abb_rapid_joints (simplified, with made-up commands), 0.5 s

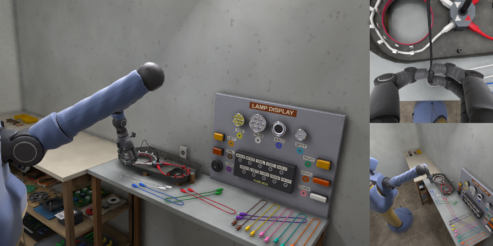R joints -1 122 -16 128 -57 -1 -89, 520 -650 78, 19 -20 -96, -80 -60 -3, 7, tips 0 -18 159, 15 10 160, -15 14 160. Torso joints 594. Base. Camera -1273 -596 832, 94 -19 -28, -19 -98 4
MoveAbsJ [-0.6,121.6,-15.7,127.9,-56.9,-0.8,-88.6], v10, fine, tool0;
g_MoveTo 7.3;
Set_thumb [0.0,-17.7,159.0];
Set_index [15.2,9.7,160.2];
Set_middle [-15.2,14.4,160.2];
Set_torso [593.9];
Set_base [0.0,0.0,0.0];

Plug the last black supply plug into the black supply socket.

MoveAbsJ [-3.3,122.1,-12.6,123.8,-59.3,7.8,-85.9], v40, fine, tool0;
g_MoveTo 0.0;
Set_thumb [0.0,-14.0,157.1];
Set_index [15.2,7.0,158.6];
Set_middle [-15.2,12.0,159.1];
